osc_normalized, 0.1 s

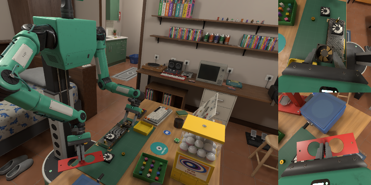R 471 -364 101, 43 -36 -83, -65 -76 0, 7. L 512 47 94, -1 -58 -81, -100 2 -1, 59. Camera 963 -807 773, -38 83 -41, 89 45 8

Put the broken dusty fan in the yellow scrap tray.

[0.000, 0.000, 0.000, 0.000, 0.000, 0.000, 0.99, 0.091, 0.106, 0.009, -0.001, 0.004, -0.012, 0.11]
